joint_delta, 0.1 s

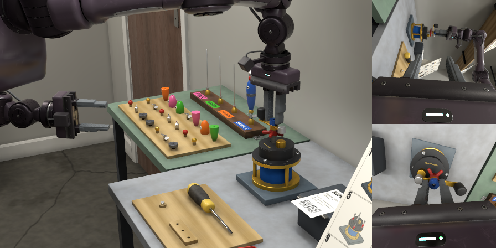R joints 106 62 -118 79 -78 10 114, 501 -448 178, -1 0 -100, 14 99 0, 21. L joints -38 14 -22 119 -34 7 81, 297 -79 160, 51 -86 0, 0 0 100, 50. Torso joints 785. Base. Camera -629 -1207 693, 69 63 -36, 67 -75 -4

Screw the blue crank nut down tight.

R496501507499497500783479 L500500500501500499501500 T499 B500500500
